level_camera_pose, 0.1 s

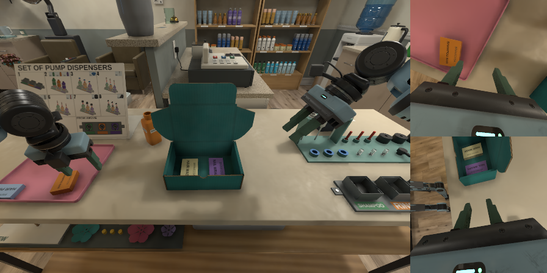R 234 259 348, -58 82 -1, -1 0 100, 34. L -351 358 304, -4 98 18, 97 -1 26, 68. Base. Camera 1228, 0 62 78, 100 0 0
R559565337442582499499500600034 L412590326496598518597499526068 B500500500

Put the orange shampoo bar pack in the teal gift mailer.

L399592325495598518596499528068
